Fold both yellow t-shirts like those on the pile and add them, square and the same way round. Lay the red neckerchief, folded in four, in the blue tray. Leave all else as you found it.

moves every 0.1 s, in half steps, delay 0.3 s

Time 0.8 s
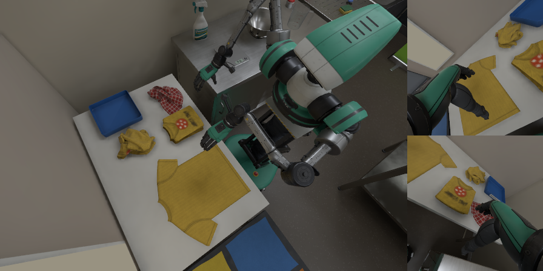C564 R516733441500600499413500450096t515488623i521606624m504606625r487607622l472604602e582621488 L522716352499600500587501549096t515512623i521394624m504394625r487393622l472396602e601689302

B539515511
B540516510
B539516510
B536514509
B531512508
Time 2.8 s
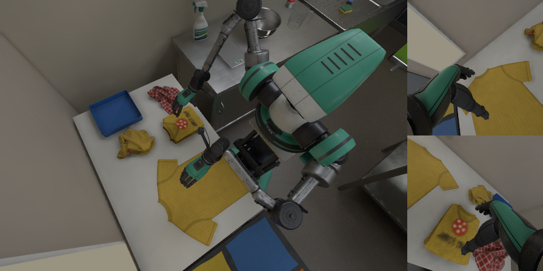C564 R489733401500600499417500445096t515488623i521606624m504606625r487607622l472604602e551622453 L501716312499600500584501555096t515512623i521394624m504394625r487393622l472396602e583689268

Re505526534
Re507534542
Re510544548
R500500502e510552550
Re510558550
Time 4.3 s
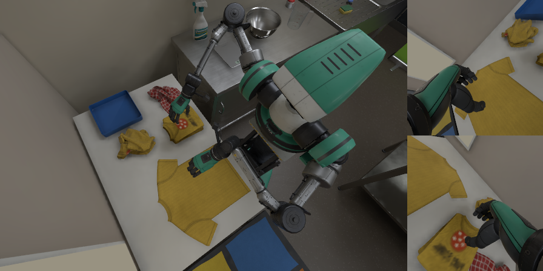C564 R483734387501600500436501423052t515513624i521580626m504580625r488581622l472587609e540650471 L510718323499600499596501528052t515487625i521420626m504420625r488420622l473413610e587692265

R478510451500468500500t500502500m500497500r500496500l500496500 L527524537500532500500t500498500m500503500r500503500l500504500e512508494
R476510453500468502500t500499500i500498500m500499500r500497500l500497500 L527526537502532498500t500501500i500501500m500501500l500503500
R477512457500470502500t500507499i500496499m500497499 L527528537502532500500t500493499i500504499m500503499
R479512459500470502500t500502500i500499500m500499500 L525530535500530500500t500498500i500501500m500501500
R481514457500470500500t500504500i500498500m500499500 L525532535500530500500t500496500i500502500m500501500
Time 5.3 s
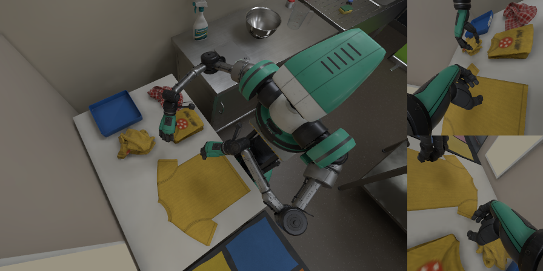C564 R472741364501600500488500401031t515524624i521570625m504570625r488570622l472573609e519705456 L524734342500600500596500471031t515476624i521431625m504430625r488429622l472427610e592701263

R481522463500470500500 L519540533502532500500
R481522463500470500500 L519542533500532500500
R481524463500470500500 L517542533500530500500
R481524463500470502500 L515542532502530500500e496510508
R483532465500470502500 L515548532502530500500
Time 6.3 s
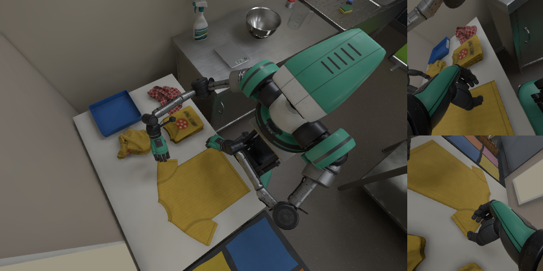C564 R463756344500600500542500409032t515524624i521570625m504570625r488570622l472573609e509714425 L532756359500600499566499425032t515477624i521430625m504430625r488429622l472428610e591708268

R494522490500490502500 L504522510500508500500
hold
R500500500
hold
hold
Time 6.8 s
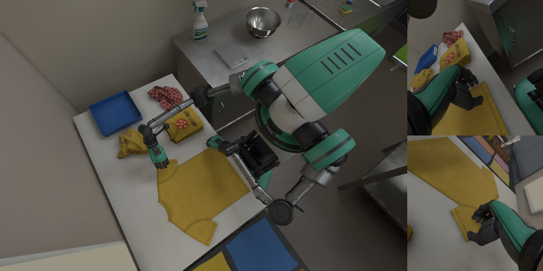C564 R462766340501600501556500417032t515524624i521570625m504570625r488570622l472573609e508714411 L533766363500600500555500417032t515477624i521430625m504430625r488429622l472428610e590713271

R500504500 L500504500
R502510498 L500510500
R502514498 L500514500
R502512498 L500514500
R502510500 L500512500
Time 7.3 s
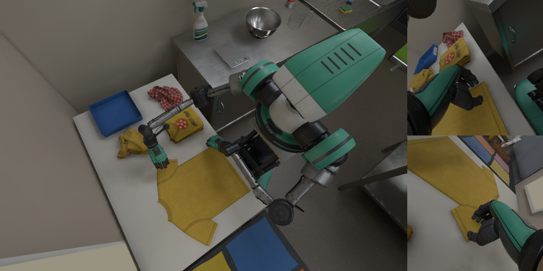C564 R462767339500600501555500417032t515524624i521570625m504570625r488570622l472573609e508714411 L533767363500600500555500417032t515477624i521430625m504430625r488429622l472428610e590713271

R500508500 L500508500
R500508500 L502506500
R500506498 L502506500
R500506500 L500508500
R500506500 L500508500
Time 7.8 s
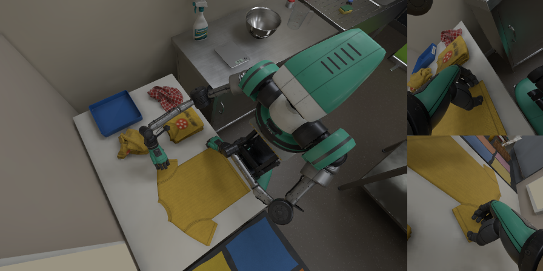C564 R462770339500600500555500417032t515524624i521570625m504570625r488570622l472573609e508715410 L533770363500600500555500417032t515477624i521430625m504430625r488429622l472428610e591714272

R500506500 L500506500
R500506500 L500506500
R500504500 L500506500
R500506500 L500506500
hold
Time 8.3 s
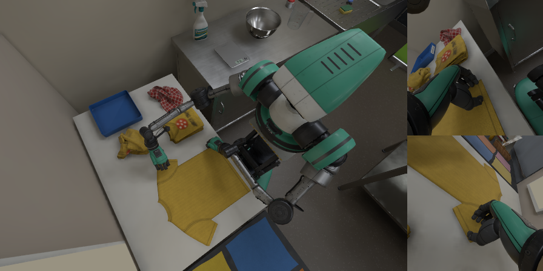C564 R462772339500600500555500417032t515524624i521570625m504570625r488570622l472573609e509715409 L533772363500600500555500417032t515477624i521430625m504430625r488429622l472428610e591715272

L502504500
R500500502 Lt500499500
hold
hold
R500500500 L500504500500502500500
R500504500 Li500499500m500499501
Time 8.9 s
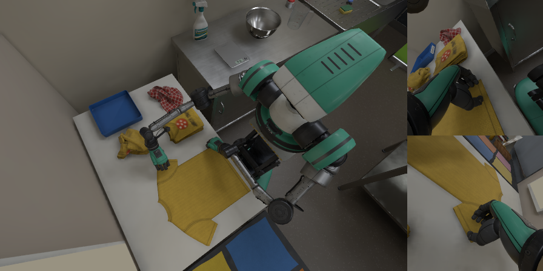C564 R462773339500600501555500417032t515524624i521570625m504570625r488570622l472573609e509715409 L533773363500600500555500417031t515477624i521431625m504430625r488429622l472428610e591715272

R500506500 L500506500t500499501
R500508500
R500506500
R500506500
R500506500 L502506498
R500506500 Lt500499499
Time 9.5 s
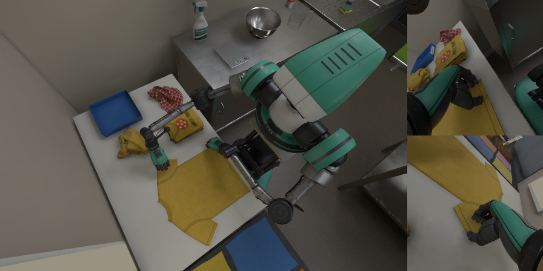C564 R462774339500600501555500417032t515524624i521570625m504570625r488570622l472573609e509716409 L533773364500600500555500416032t515477625i521430625m504430625r488429622l472428610e591715272

R500506500 Lm499499500
R500508500
hold
hold
Li500501500
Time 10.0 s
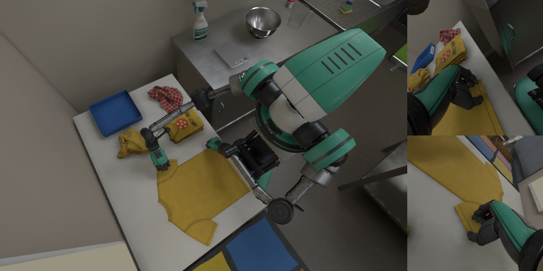C564 R462775339500600500555500417031t515523624i521570625m504570625r488570622l472573609e509716409 L533773363500600500555500416031t515476624i521430625m504430625r488429622l472428610e591715272

Rt500505500i500496500m500496500r500495500l500495500 Lt500496500i500505500m501505500r500505500l500504500
hold
Rt500505500m500496500r500495500l500495500 Li500505500m500505500r500505500l500505500
R498506502t500504500i500496500m500496500r500495500l500494500 Lt500496500i500505500m500505500r500505500l500505500
Rt500504500m500496500r500495500l500494500 L498506500i500505500r500505500l500506500
Rt500504500i500496500m500496500r500495500l500494500 Lt501496500i500505500m500505500r500505500l500506500
R500508500t500504500i500496500m500496500r500495500l500494500 Lt501496500i500505500m500504500r500505500l500506500
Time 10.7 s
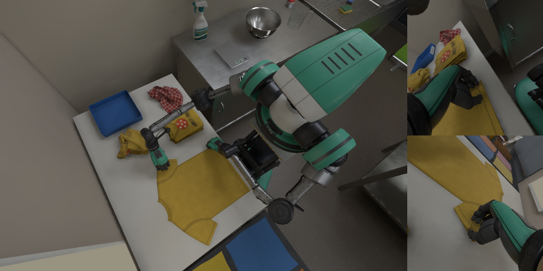C564 R462775339500600500555500417023t515528624i521566625m504565625r488565622l472567610e509716408 L533773363500600500555500416023t514473624i521435625m504436625r488435622l472433610e591715272

Rt500504500i500496500m500496500r500494500l500494500 Lt501495500i500505500m500504500r500505500l500506500
Rt500505500i500496500m500496500r500494500l500494500 Lt500495500i500505500m500505500r500505500l500506500
Rt500505500i500496500m500496500r500494500l500494500 L500508498t500495500i500506500r500505500l500506500
Rt500505500i500496500m500496500r500494500l500494500 Lt500495500i500506500m500505500r500506500l501506500
Rt501505500i500496500m500496500r500494500l501495499 L500506498t500494500i500507499m500505500r500506500l501506499
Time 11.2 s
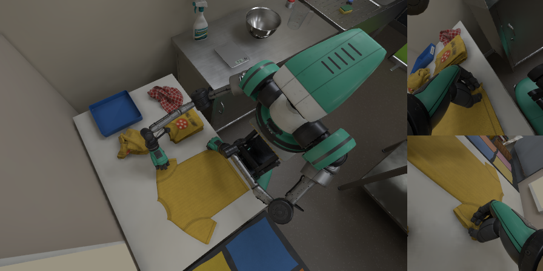C564 R462775339500600500555500417011t515533624i521560625m504559625r488556622l472557610e509716408 L533773364500600500555500416011t515468624i521443626m504442625r488443622l472442610e591715272

Rt501505500i500496500m500496500 Lt501494500i500507498m500505500r500506500
Rt501506500i500496500m500496500 Lt501493500m500505500
Rt500507500i500495500m500495500 Lt501492498i500505498m500502499
R500508502t500502499i500494500m500495500 Lt502478492i499512495m501506497
R500508502i500493498m500494499 Lt504467485i498519492m501509495
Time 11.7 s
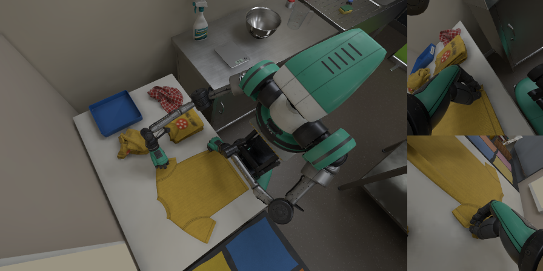C564 R462775339500600500555500417000t515539625i521554625m504554625r487547622l473549609e509716408 L533772364500600500555500416000t514465625i521450626m504449626r487452622l473451609e591715272

Rt501512497m500497498 Lt505464482i497521490m501510495
Rt503526492i499490496m501495497
Rt504538484i498484493m501492495 L500506498
R498508502t505540481i497482491m501490494
hold
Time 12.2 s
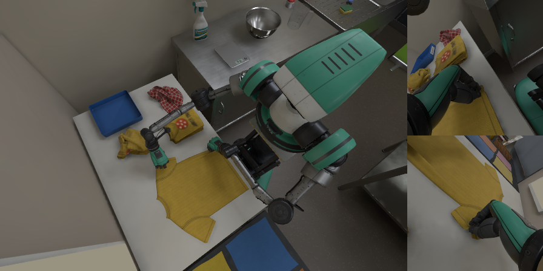C564 R462775339500600500555500417000t514538626i522550626m504550626r488547622l473549609e509716408 L533772364500600500555500416000t514463625i521451625m505450625r488453622l473451609e591715272

Li498520490
R500506500t505537482
Ri496483492
L500508498
R500508500
L500506498
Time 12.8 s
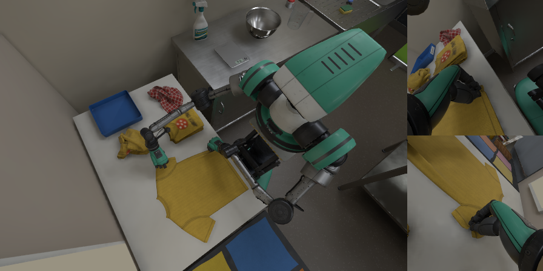C564 R462775339500600500555500417000t513542625i522550626m504553626r488547622l473549609e509716409 L533772364500600500555500416000t514463625i521450625m505450626r488453622l473451609e591715272

Ri497482491
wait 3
R500506500
hold
L500508498
R500508500
hold
hold
R500498500 L500504498
R502486498502500500500 L500500498502498502500
R504470494502500502500 L502494496506498504500
R508458490504500504500 L504486494506500504500
R512454486 L504484494506500504500
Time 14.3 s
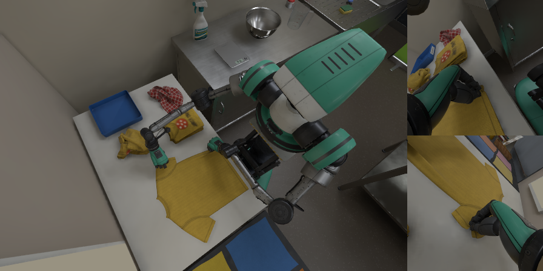C564 R462775339500600501555500417000t513543625i522550625m504553626r488547622l473549609e509716409 L533772363500600500555500416000t514463625i521450625m505450626r488453622l473451609e592716272

R513456482504500502500 L506484494506500504500
R515460477504500502500 L506486494508500504500m500511494
R517462473504500502500 L506486490508500504500
R521466469504500502500 L508488490506500504500
R523470467504500502500 L508488488506500504500
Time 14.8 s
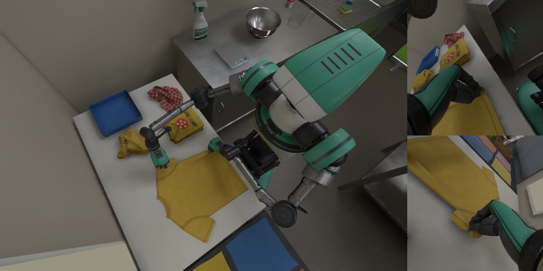C564 R464764336498600504555505417000t513543625i522550625m504553626r488547622l473549609e508714410 L534769362496600506555507417000t512461624i521452625m505449626r488453622l473451609e596715268

R523474465 L510488488506500504500t507467484
R523476465502500502500 L510490488506500504500
R525480463504500502500 L510492488506500504500
R525484461504500504500 L510494488506500504500
R525486459 L510494486506500504500
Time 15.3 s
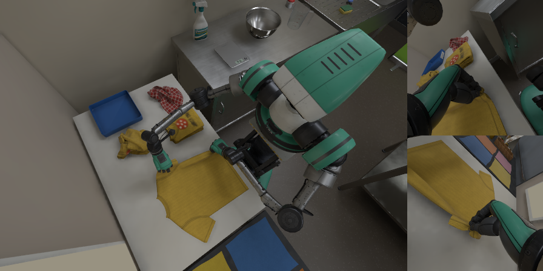C564 R469756328496600507555508417000t513543625i522550625m504553626r488547622l473549609e507712406 L536766359492599512555514417000t512460624i521452625m503449626r488453622l473451609e601714264

R527490459502500502500 L510494486506500504500
R527494459504500502500 L510496486506500504500
R525498459504502502500 L510500486506500502500
R525502457502502502500 L510502486506500504500
R527506459502500504500 L510502486506500504500
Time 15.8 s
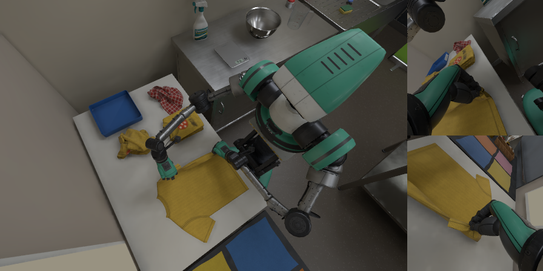C564 R476752317493599510555512417000t513543625i522550625m504553626r488547622l473549609e508711399 L538764356488598517554521418000t511460624i521452625m503449626r488453622l473451609e608713261

R527508459 L510502486506500504500
R525510461504500502500 L510502488506500504500
R525516461504500502500 L510504488506500504500
R523520461504500504500 L510506488506500504500
R521524465 L510508488506500504500
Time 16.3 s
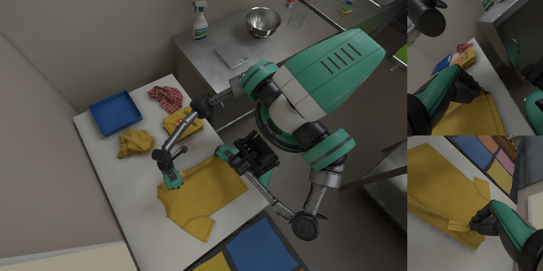C564 R483753307491599513554516418000t513543625i522550625m504553626r488547622l473549609e510711390 L540764352485596523553527420000t511460624i521452625m503449626r488453622l473451609e614712258

R521528467502500504500 L508508488506500504500
R519532469502500504500 L508510490506500504500
R517536471504500502500 L508512492506500504500
R513540478504500502500 L508514492506500504500
R511540482504500504500 L506514494508500504500
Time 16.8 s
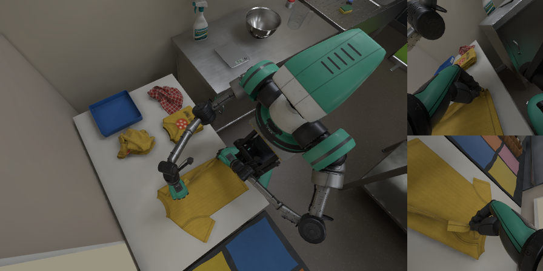C564 R489760298489598517554520418000t513543625i522550625m504553626r488547622l473549609e514711382 L542766349482594528552533421000t511460624i521452625m503449626r488453622l473451609e619711256

R508538488 L502514496506500504500
R506534492502500502500 L502512496506500504500e502496498
R502528496502500502500 L502510498e500496498
R500520498 L500508498502498502500e500498500
R500510498
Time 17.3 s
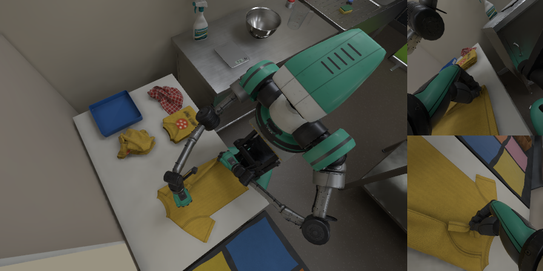C564 R492770293487597520553524419000t513543625i522550625m504553626r488547622l473549609e518712376 L543770348478592533551540423000t511460624i521452625m503449626r488453622l473451609e622711255

R500504500
hold
hold
hold
hold
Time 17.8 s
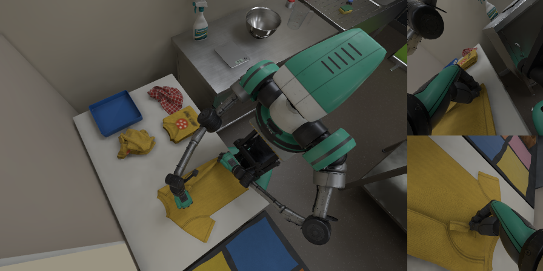C564 R493773292486597521553525419000t513543625i522550625m504553626r488547622l473549609e519712375 L544771347477591534551542425000t511460624i521452625m503449626r488453622l473451609e622711255

hold
R500498500t505531485i497485493m500490495r500502500l499502501 L500498500t507471486i498515493m501509495r500498500l499498501
R500498498t503513494i499499498m500500498r499510501l497509501 L502496498t505487494i499501498m501499497r499490501l497491501
R502496496t502491499i499513501m500511500r500514500l499516501 L502496498t504507499i500487501m501486500r500486500l499484501
R504496496t501480501i499518502m501510499r500515500l500517500 L502496498t504514500i500483501m501488499r500485500l500483500
R504496496t502476501i500516501m500511499r501509499 L504496496t504517502i500482500m501487500r501491499l501490499
R504496494t500487501i499511500m500506500r500508500l501506499 L504496494t501510501i500490500m500494500r500492500l501494499
R504496494i499505500 L504498494t500503501i500497500
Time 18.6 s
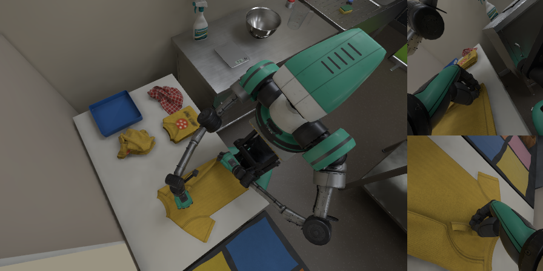C564 R493773292486597521553526419008t515538624i522559625m504562626r487561622l471564610e519712374 L544770347477591535551542425011t514465623i521441626m504438625r487439622l471436610e622710255

R504498494r500503500 L504498494r500497500l501498500
R504500494t500501500i500499500 L504500496t500499500
R504500494 L504500496
R506500492 L506500494
R506498492 L508498490
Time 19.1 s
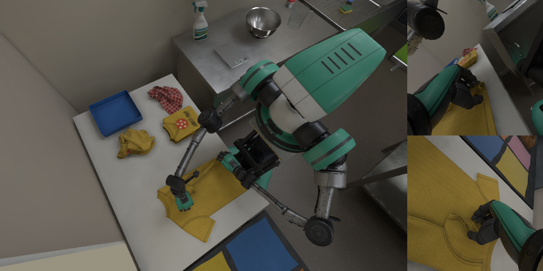C564 R494772290486597521553526419028t515525625i521568625m504568626r488568622l472570609e520711373 L545770345477591534551542424028t515475625i521432626m504432625r488432622l472430609e624709254

R508498490 L508500488
R510500486 L508500488
R511498484e504486486 L510498486
R509496484e502484486 L511496482
R511494482e503484484 L513496482
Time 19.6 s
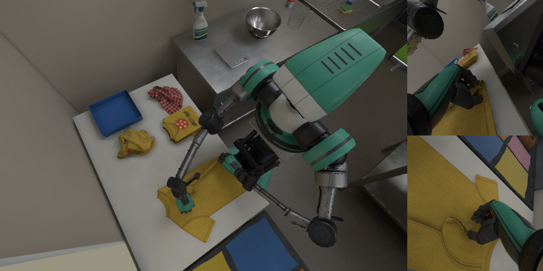C564 R495772288486597521553526419027t515526625i521568625m504568626r488569622l472570609e521710371 L546770343477591535551542425027t515474624i521432626m504432625r488432622l473430609e626708254

R513494480e507486482 L513494482
R513486478e505482482 L513486480
R515480477e503478484 L513480480
R515470477e501474484 L513470480
R513464480e502472486 L513464480
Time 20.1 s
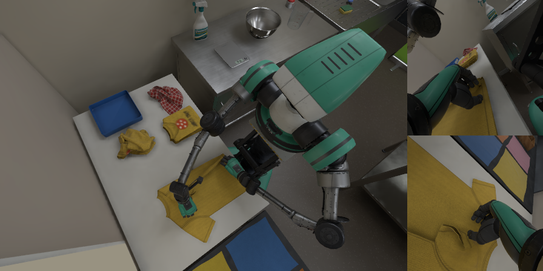C564 R499771283486597521553526419027t515526625i521568625m504568626r488569622l472570609e523706366 L550768338477591534551542425027t515474624i521432626m504432625r488432622l473430609e633706252

R513456484e496474490 L511458482
R510456488e494474494 L510458486
R506472494e494484496 L504472492
R502490498
L500498500
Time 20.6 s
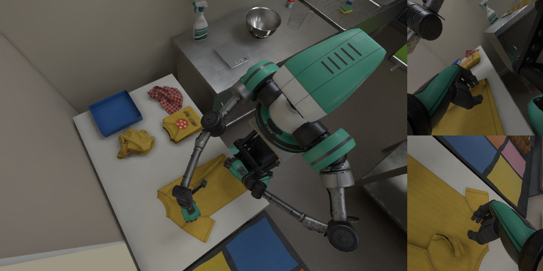C564 R502761278485597521553526419027t515526625i521568625m504568626r488569622l472570609e522699363 L553759333477591534551542425027t515474624i521432626m504432625r488432622l473430609e640700250

hold
R498498502 L500500502
R490500514498500498500 L494500510498500498500
R479500529496500496500 L487500518494502494500
R463502545494500494500e460512553 L479500529488502492500
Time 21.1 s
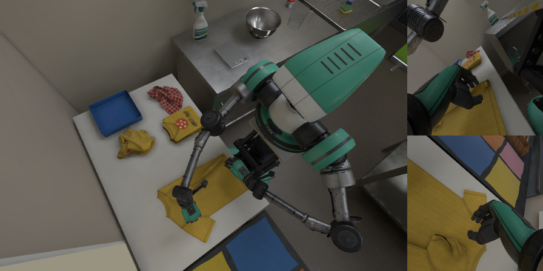C564 R502760277486597521553526419027t515526625i521568625m504568626r488569622l472570609e522698363 L553757333477591535551542424027t515474624i521432626m504432625r488432622l473430609e641700250

R452502556490500492500e458512563 L473502537484500491500
R452502560490500492500e462516565 L471504539482500489500
R456502555490500492500e472516561 L473504539482500489500e418504513
R462506551490500492500 L475508539482500489500
R464508549490500492500 L475510537482500489500
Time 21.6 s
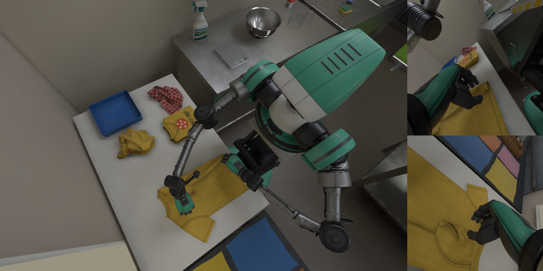C564 R493760288490598514554517418027t515526625i521568625m504568626r488569622l472570609e513701377 L548758340484596524553529420027t515474624i521432626m504432625r488432622l473430609e626700251

R466518551490500492500 L473520541480500487500
R468530549488500492500 L473528543480500487500
R477540537488500492500 L479534533482500491500
R487544520492500494500 L489536518486500492500
R498536506496500496500 L498532504492500496500
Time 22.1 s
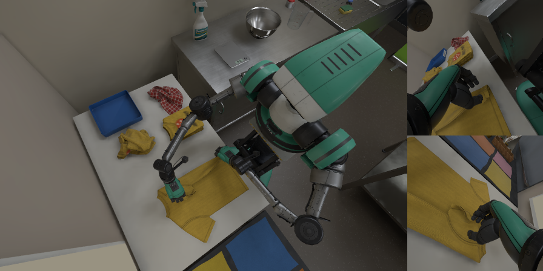C564 R483764301497600504555505417027t515526625i521568625m504568626r488569622l472570609e508707390 L542763350496600507555508417027t515474624i521432626m504432625r488432622l473430609e604704257

R504526496 L504524496
R508514488 L508512490
R511506482 L510504486
R513502476 L513502480
R519502469 L517502475
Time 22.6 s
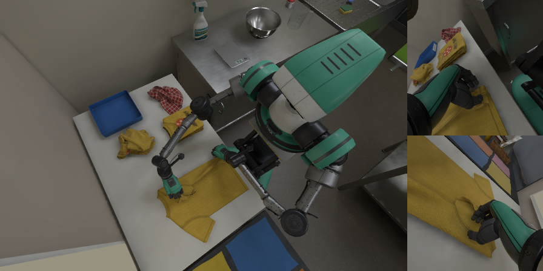C564 R482773302501600500555500416027t515526625i521568625m504568626r488569622l472570609e510711390 L541770351500600500555500417027t515474624i521432626m504432625r488432622l473430609e600706261

R523500465 L519502471
R525500463e507488474 L519500471
R525498461 L519500471
R523500461 L519500473
R525500461 L519500473
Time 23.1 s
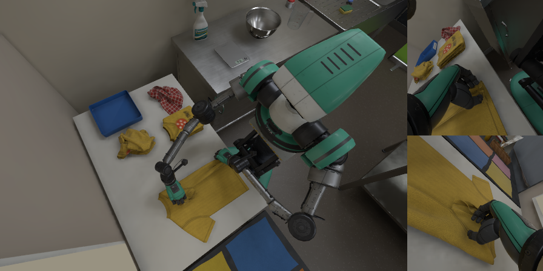C564 R487773295501600500555500417027t515526625i521567625m504568626r488569622l472570609e512710385 L544771345499600500555501417027t515474624i521432626m504432625r488431622l473430609e605705258

R525500461 L519500473e526482485
R523498461 L519500473e526482485
R521498465 L517500473
R519500469 L515500473
R517498471 L515498475
